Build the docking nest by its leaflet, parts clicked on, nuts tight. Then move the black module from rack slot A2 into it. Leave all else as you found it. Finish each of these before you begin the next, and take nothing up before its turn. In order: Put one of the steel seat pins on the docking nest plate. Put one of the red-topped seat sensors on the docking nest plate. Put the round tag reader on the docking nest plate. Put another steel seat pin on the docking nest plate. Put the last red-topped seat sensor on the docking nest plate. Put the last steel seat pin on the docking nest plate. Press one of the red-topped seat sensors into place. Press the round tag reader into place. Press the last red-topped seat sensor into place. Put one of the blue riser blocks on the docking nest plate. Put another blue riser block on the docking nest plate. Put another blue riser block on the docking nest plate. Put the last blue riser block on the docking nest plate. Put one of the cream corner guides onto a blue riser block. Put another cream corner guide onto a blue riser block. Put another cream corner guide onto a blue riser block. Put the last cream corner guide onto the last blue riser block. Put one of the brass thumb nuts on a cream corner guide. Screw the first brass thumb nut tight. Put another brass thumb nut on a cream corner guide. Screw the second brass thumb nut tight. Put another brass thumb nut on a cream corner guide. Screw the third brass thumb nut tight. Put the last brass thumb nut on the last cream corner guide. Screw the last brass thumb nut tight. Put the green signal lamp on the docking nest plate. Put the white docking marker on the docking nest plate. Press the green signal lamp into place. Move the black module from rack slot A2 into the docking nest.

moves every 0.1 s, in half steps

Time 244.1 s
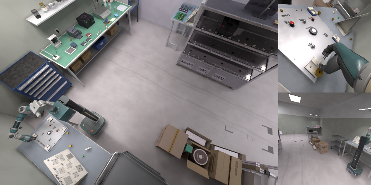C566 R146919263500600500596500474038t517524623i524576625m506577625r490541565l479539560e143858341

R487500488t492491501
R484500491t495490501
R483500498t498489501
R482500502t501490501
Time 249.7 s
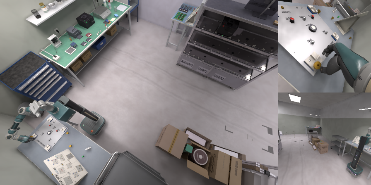C566 R140919260500600500597500474046t510515624i524576625m506577625r490541565l479539560e143858338

Rt508495501
Rt509496501
Rt509497501
Rt510498500
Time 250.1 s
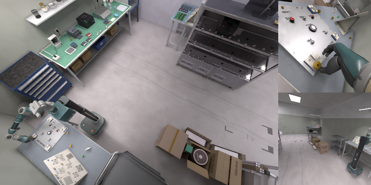C566 R140919260500600500597500475047t512514625i524576625m506577625r490541565l479539560e143858338

R498500511t510499500
R494500516t511499500
R494500522t511499500
R497500524t512500500
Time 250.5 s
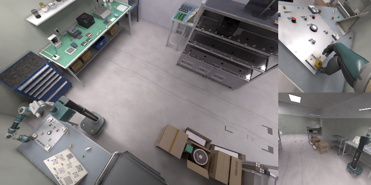C566 R139919261500600499597500475047t512515624i524576625m506577625r490541565l479539560e143858339

R501500525
R508500524t513503500
R514498515t505505500
R515500511t494503500
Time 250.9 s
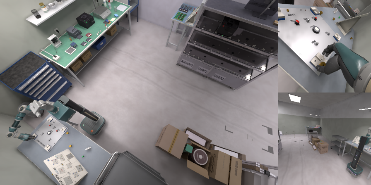C566 R140919266500600500597500474046t524515624i524576625m506577625r490541565l479539560e143858343

R515500508t491502500
R517500505
R518498500t494502500
R521498495
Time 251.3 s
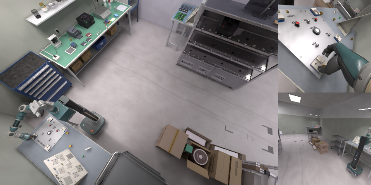C566 R142919267500600500597500474047t518514625i524576625m506577625r490541565l479539560e142858345

R518498489t495504499
R518496489
R524494494t493508499
R527492503t492511499e498492509
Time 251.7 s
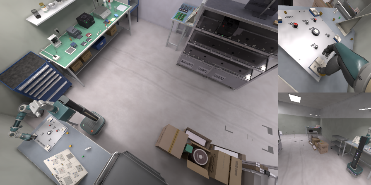C566 R146919266500600500596500473048t518513625i524576625m506577625r490541565l479539560e142858345

R508492512t492513499
R480494522t497505499
R461500519t502498500
R456500507t504496501
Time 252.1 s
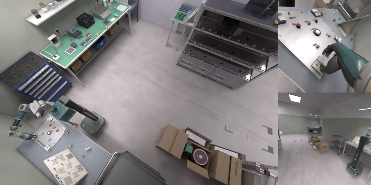C566 R143918269500600500597500474039t513523623i524576625m506577625r490541565l479539560e142857347

R462500485t502494501
R472500472
R482502478
R488502492
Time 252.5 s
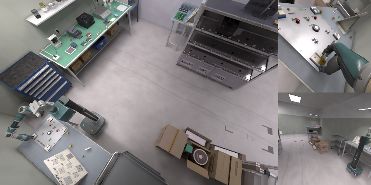C566 R136919265500600500597500474044t515517624i524576625m506577625r490541565l479539560e143858341

R495502503
R500500503
hold
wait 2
R504500498
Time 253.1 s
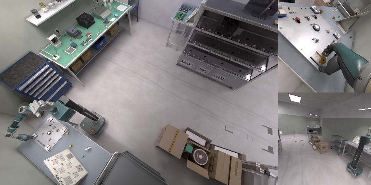C566 R135919265500600500597500474045t515517624i524576625m506577625r490541565l479539560e143858340

hold
hold
hold
Rt500503500i500497500m500498500
Rt500505500i500495500m500495500
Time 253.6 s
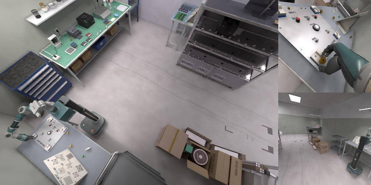C566 R135919265500600500597500474044t515517624i524576625m506576625r490541565l479539560e143858340

Rt500505500
Rt500505500i500495500m501495500
Rt500504500i500495500m501495500
Rt500504500i500495500m500495500
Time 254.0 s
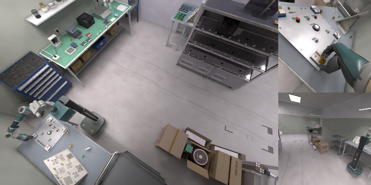C566 R135919265500600500597500474031t515524624i524569625m507570625r490541565l479539560e143858340

Rt500504500i500495500m500495500
Rt500504500i500495500m500495500
Rt500504500i500495500m500495500
Rt500499500i500495500m500495500
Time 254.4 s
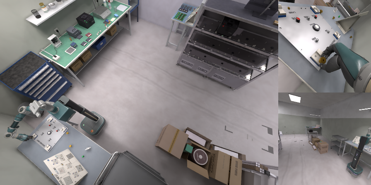C566 R135919265500600500597500474022t515527625i524563626m506563625r490541565l479539560e143858340

Ri499500500m500495500
Rt501509498i499497499m500497499
Rt502524493i498490497m499492496r500500498l500500498
Rt504535486i498484494m499487493r500500497
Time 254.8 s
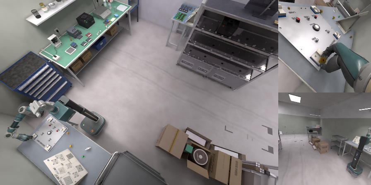C566 R135919265500600500597500474018t515529624i524562626m506561625r490541564l479539559e143858340

R504498501t503527490i498487495m499489494l501500497
Rt504527491i498486495m499488495r500500497
Rt504527490r500500497l501501497
Rt504529489i498485495m500488495
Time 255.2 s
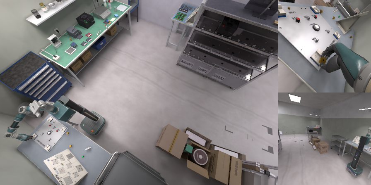C566 R135919265500600500597500474017t514529624i524562625m505560625r491541561l480539555e143858340

Rt504532487i497484494m500487493r499500497l500500498
Rt505535485i497482493m500485492l500500498
R504498501500512500500t505537483i496481492m499484492r500501497l500500498
R504498501500536500500l500501498
R504498501499560501500t506537483r500501498e493492558
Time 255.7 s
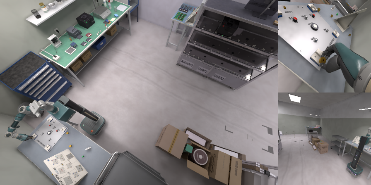C566 R135920265500600500593500464016t512529624i523561625m505560625r490541557l479540553e143858343

R503498500499578501500r499501499l500501499
R501498499499586501500
R501498499500590500500
R500498500497588500500t511537484r500501499l500501499
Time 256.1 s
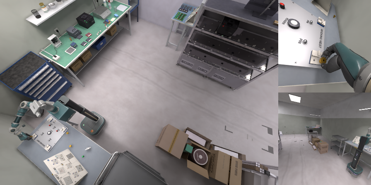C566 R135920265499600501560501420016t509530624i523560625m504561625r490542557l478541552e142856358

R499496499497586500500e503478556
R499496499499578501500t515537483m501482491
R500496500500564500500
R503496500500546500500
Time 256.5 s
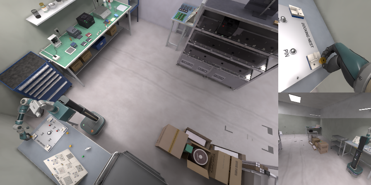C566 R135920265500600500511500401014t505531623i524560625m507561625r490543556l478542551e142852367

R503496500500526500500t519535484
Rt521536484
Rt522536483i496482492m497482490
hold
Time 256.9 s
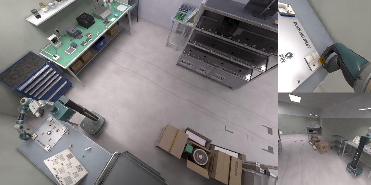C566 R134920265500600500500500400013t507533623i524561625m508559625r490543556l478542551e143852368

Rt521534484i497480492m497484491
R510496504500512500500
R511496502500528500500t521534483i496479491
R513496504501542499500
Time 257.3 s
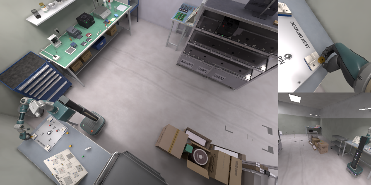C566 R133920265499600500495500400011t509533623i526561625m507558624r490543556l478542551e143851369

R514496502501550499500t510532485i495482493m498487493
R516496501501548499500t510534485i495478492m499489495
R517496499500538500500e498500490
R516500501501522499500t511520491i497477492m499489495
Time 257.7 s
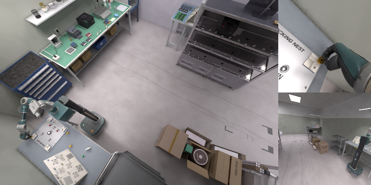C566 R133919265499600499461499408000t507549618i522560625m508554623r490543556l478542551e143851368

R517502502501508499500t511519490i498477491m497486493
Rt512520490m497485492
Rt512521489i495477490m497483491
Ri495477491
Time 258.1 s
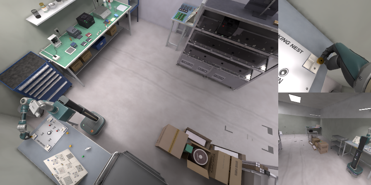C566 R132919265499600499457499410000t507549618i525559626m510555625r490543556l478542551e143851368

Rt511519491i495479492m495484492
Rt509503499i497491496m498495496r500500503l500499501
Rt507480505i500510499m499512499r500499504l501498505
Rt505469506i502517500m498519500r500498508l501498508
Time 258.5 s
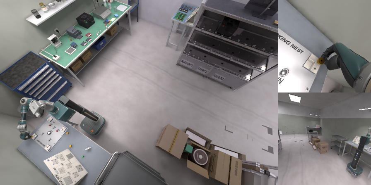C566 R133919265499600499457499410000t506548618i523560626m507559625r490542558l478541553e143851368

Rt507465506i501518499m500518500r500499504
Rt510466504i500511499m499511500
Rt511478500i500503499m499504500r500500502
Rt503497500
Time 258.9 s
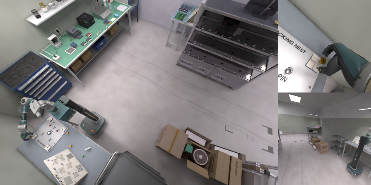C566 R135919265499600500458499409049t514513624i524577625m507576625r490541563l479539559e143851368

Rt500506501
Rt498508501r500500502
R504496501t499505500
hold
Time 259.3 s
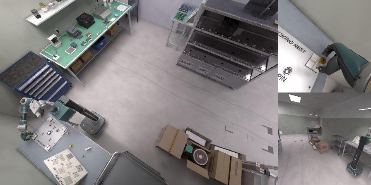C566 R135919265500600500458500409046t516516625i524577625m506577625r490541565l479540559e143851368

R503488500
R508466500
R521448497500496500500
R546450493500486500500
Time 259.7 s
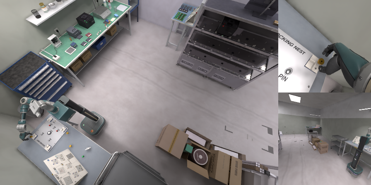C566 R135915265500600500458500409045t515517624i524577625m506576625r490541566l479540559e143850369

R574466486500472500500
R604484480500462500500
R623494476500456500500
R632498476500454500500e495504458
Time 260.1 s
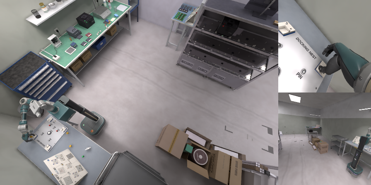C566 R151909262499600500477500403045t515517624i524577625m506576625r490541566l479540559e142850365

R633498477500456500500e495504452
R633498477500456500500e497508441
R633500477501456499500e498510434
R632500476501456499500
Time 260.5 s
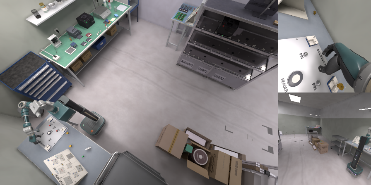C566 R181909256499600500513500401045t515517624i524577625m506576625r490541566l479540559e141852353

R631498477500456500500
R632498479499456499500
R631498477499456499500
R632500476500456500500e524508398
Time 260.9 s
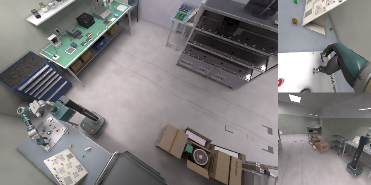C566 R207909251499600500542500409045t515517624i524577625m506576625r490541566l479540559e143855335

R632500476500456500500
R632498476500456500500
R631498477499456499500
R631498477499456499500
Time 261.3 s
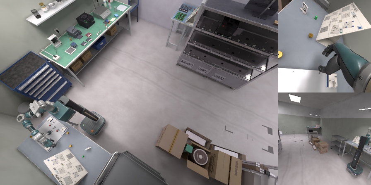C566 R230909246499600500565501424045t515517624i524577625m506576625r490541566l479540559e152857312

R631500477499456499500e570506399
R632500479500456500500e580502399
R628502478500458500500e586504408
R619508481500458500500e588512420
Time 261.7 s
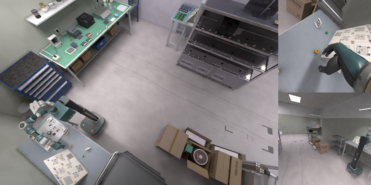C566 R259909241499600500587501451045t515517624i524577625m506576625r490541566l479540559e167858292

R598518483499462499500e578518441
R565534491499468499500
R534538495499476499500
R511524499
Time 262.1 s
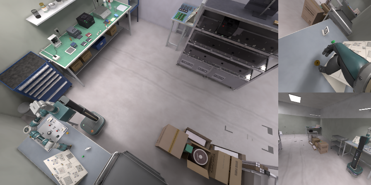C566 R273914238499600500596501471045t515517624i524577625m506576625r490541566l479540559e180862283

hold
hold
hold
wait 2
R501502501
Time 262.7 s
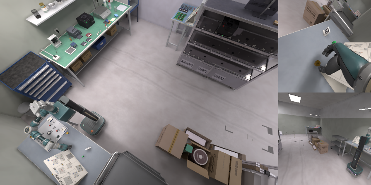C566 R274916238500600499597500474045t515517624i524577625m506576625r490541566l479540559e180863283

hold
R500502500
R500500500
hold
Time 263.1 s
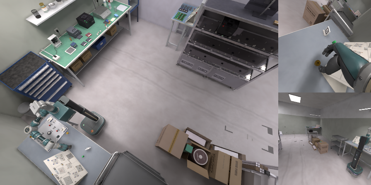C566 R273916238500600499597500474045t515517624i524577625m506576625r490541566l479540559e180863283

hold
R500518503
R497536503
R496548502
R499544501
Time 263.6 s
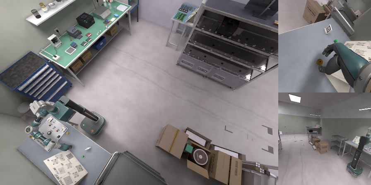C566 R272922238500600500597500474045t515517624i524577625m506576625r490541566l479540559e180866284

R501536501
R501528501
R501516501
hold
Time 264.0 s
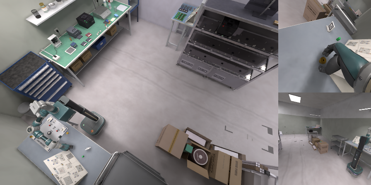C566 R272928238500600500597500474045t515517624i524577625m506576625r490541566l479540559e181870285

hold
Rt500502500i500498500m500498500
Rt500504500i500496500m500495500
hold
Rt500504500i500496500m500495500
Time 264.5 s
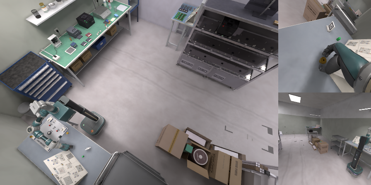C566 R272928238500600499597500474039t515519624i524574625m506573625r490541566l479540559e181870285

Rt500504500i500496500m500495500
Rm500495500
Rt499504500i500496500m500495500
Rt499504500i500497500m500495500
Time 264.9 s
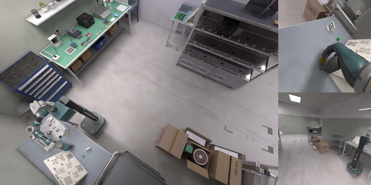C566 R272928238500600499597500474030t516523624i524570625m506567625r490541566l479540559e181870285

Rt500504500i500496500m500495500
Rt500504500i500497500m501500500
Rt500501500i500497500m500501500
Rt500499500i500496501
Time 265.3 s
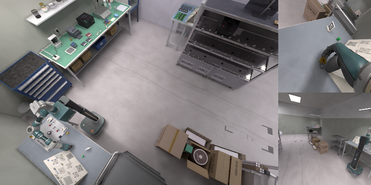C566 R272928238500600499597500474023t515527624i524565625m507565626r490541566l479540559e181870285

hold
Ri500495500
Rt500501500i500497500
Rt501506499i500497499m500497499r500500499
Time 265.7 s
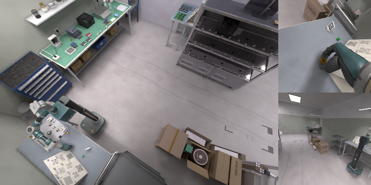C566 R272928238500600499597500474023t515526624i524561626m506565625r490541566l479540559e181870285

Rt501507499i499497499r500500497l500500498
hold
Rt500507499i499495499m500497499r500500497l501500497
Rt500508498i499494498m500496499r500500497
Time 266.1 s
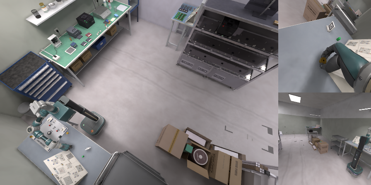C566 R272928238500600499597500474020t515528624i524561626m506564625r490541563l478540557e181870285

Rt500509498m500495499l501501498
Rr500500497l500500498
R501486501t501509498l500500498
R501460501m500496498r500501497l500500498
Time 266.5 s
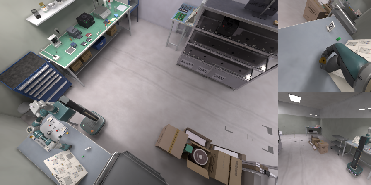C566 R272928238500600499597500474019t515528624i524560625m506564625r490541560l479540554e181869285

R500430503500496500500e491462492
R496410507500492500500r500501498l500501498e485448492
R477412522500486500500t501511497r500501498
R450430547500482500500t501512497i499494498m500495498
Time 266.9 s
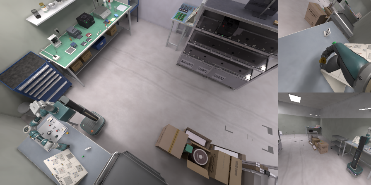C566 R271912239500600499598500479019t515528624i524560625m506563625r490542557l478541552e177861284

R424458566501480501500t501513497i499493498r499501499l500501499
R412480574501482501500m500494498r499501499
R403496560501482499500e426498576
R394502531501480499500
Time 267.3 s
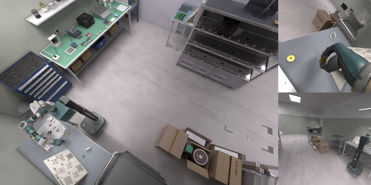C566 R254906253500600499600500492019t515528624i524560626m507564625r490543556l478542551e162859297

R389502492501480501500
R394504459501482501500
R399502436501482501500
R400502432501484501500
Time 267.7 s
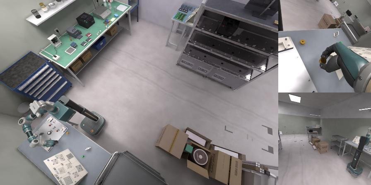C566 R232906247500600499600500505019t515528624i524560626m507564625r490543556l478542551e157859305

R400502432501484501500e510492482
R402502433500484503500
R406506434499482501500
R416514441499482501500
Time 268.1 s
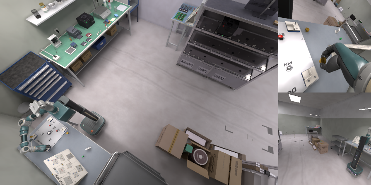C566 R211907234501600500599499517019t515528624i524560626m507564625r490543556l478542551e159858301

R435528455500484503500
R465544476500488503500
R488542492500492503500
R500524500
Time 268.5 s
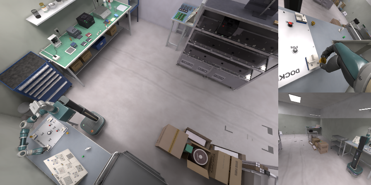C566 R202913227501600500597499525019t515528624i524560626m507564625r490543556l478542551e164861296

hold
hold
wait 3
R504498501
hold
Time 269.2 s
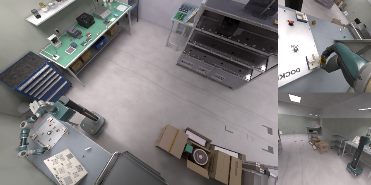C566 R202915227500600500597500526019t515528624i524560626m507564625r490543556l478542551e164861296

hold
R503498500
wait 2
R501502501497500500500
R499506501494500500500e493498507
R497506503494500500500
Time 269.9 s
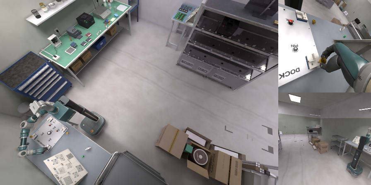C566 R201915227500600498597501526019t515528624i524560626m507564625r490543556l478542551e164861297

hold
hold
hold
R504500501
hold
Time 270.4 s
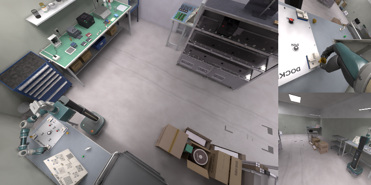C566 R201916227500600497597501526019t515528624i524560626m507564625r490543556l478542551e163861297

R501506501
R501510501
R503514500
R504512501t502513497i499494498
